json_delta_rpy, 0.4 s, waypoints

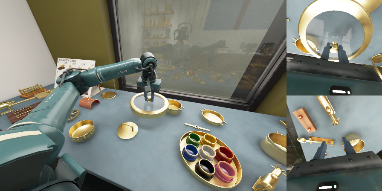R 444 -307 123, 12 -16 -98, 81 58 1, 52. L 515 229 131, 20 5 -98, -17 98 1, 25. Base. Camera 109 43 417, 75 41 -51, 48 -88 0

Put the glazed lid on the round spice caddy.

{"right": {"position": {"x": 1.0, "y": -34.1, "z": -17.2}, "rotation": {"roll": -0.2, "pitch": 0.0, "yaw": 0.1}}, "left": {"position": {"x": -32.0, "y": -94.1, "z": -0.7}, "rotation": {"roll": -0.4, "pitch": 0.2, "yaw": -5.1}, "grip": 0.00}}
